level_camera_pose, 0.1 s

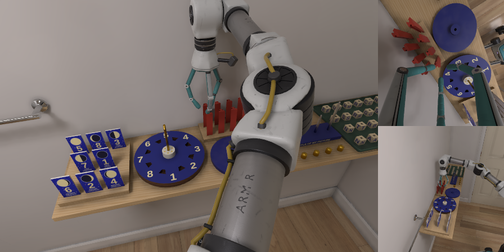R 28 441 633, -1 100 0, -75 -1 -66, 35, tips 0 -24 200, 21 12 199, -21 12 199. Base. Camera 592, -4 64 77, 100 7 0
R507610408499600500425499434035t500500500i500500500m500500500 B500500500

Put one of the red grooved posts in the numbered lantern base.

R511615411500600500425500434035t500501500
